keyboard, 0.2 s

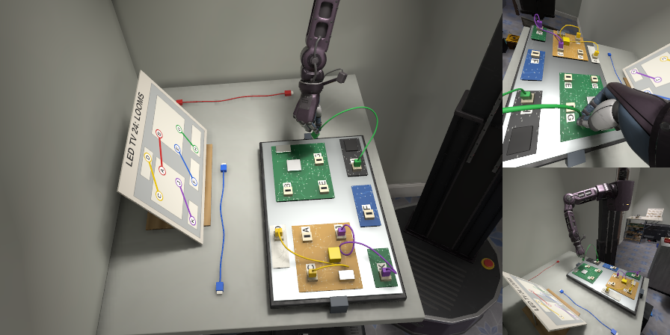R 129 899 849, 32 95 4, -54 22 -81, 0, tips 13 33 105, 14 44 106, 5 38 52, -8 36 47, -18 35 43. Base. Camera 1040, -5 78 63, 100 6 0

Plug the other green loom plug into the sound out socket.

> r2 s15 k4 e2 l7
